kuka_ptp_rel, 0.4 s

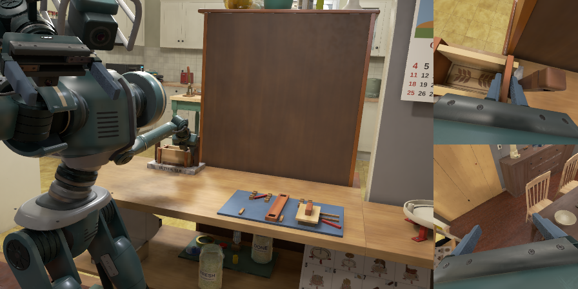R joints 72 107 -19 141 -97 88 61, 325 -408 1271, 80 -34 -50, -40 -91 -2, 110. L joints -37 21 81 102 -156 74 28, 5 752 888, -1 64 -77, 100 1 0, 20. Torso joints 413. Base. Camera 686 -831 1324, -32 92 -22, 94 34 5

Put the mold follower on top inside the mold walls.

R: PTP_REL {A1 0.04, A2 0.05, A3 -0.07, A4 0.00, A5 0.01, A6 -0.05, A7 -0.02}
L: PTP_REL {A1 -0.23, A2 0.18, A3 0.34, A4 0.46, A5 0.28, A6 0.62, A7 0.07}
L: GRIP(18.2)
